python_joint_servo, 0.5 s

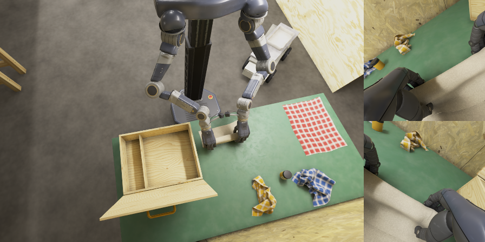R joints 38 48 -94 79 18 -50 64, 559 -90 872, 4 14 -99, 100 0 4, 31, tips 15 24 125, 21 69 125, 4 70 125, -12 72 122, -28 68 110. L joints 33 39 -83 78 12 -53 56, 559 70 871, 4 -13 -99, -100 0 -4, 27, tips 16 -29 123, 21 -72 126, 4 -70 126, -13 -65 122, -28 -66 109. Torso joints 694. Base. Camera 859 -351 2060, -38 9 -92, 24 97 0
right.servo_j([0.655, 0.830, -1.648, 1.381, 0.306, -0.876, 1.113])
right.gripper.move(0.031)
right.move_thumb(0.015, 0.024, 0.125)
right.move_index(0.021, 0.069, 0.125)
right.move_middle(0.004, 0.070, 0.125)
right.move_ring(-0.012, 0.072, 0.122)
right.move_little(-0.028, 0.068, 0.110)
left.servo_j([0.581, 0.681, -1.444, 1.359, 0.213, -0.925, 0.971])
left.gripper.move(0.027)
left.move_thumb(0.016, -0.029, 0.123)
left.move_index(0.021, -0.072, 0.126)
left.move_middle(0.004, -0.070, 0.126)
left.move_ring(-0.013, -0.065, 0.122)
left.move_little(-0.028, -0.066, 0.109)
torso.move(0.694)
base.move(0.000, 0.000, 0.000)

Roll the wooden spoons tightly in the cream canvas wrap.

right.servo_j([0.676, 0.815, -1.670, 1.402, 0.219, -0.857, 1.161])
right.gripper.move(0.015)
right.move_thumb(0.015, 0.033, 0.123)
right.move_index(0.021, 0.064, 0.124)
right.move_middle(0.004, 0.069, 0.124)
right.move_ring(-0.012, 0.070, 0.122)
right.move_little(-0.027, 0.067, 0.110)
left.servo_j([0.601, 0.659, -1.451, 1.379, 0.147, -0.899, 0.992])
left.gripper.move(0.012)
left.move_thumb(0.016, -0.040, 0.121)
left.move_index(0.021, -0.062, 0.124)
left.move_middle(0.004, -0.064, 0.124)
left.move_ring(-0.013, -0.064, 0.122)
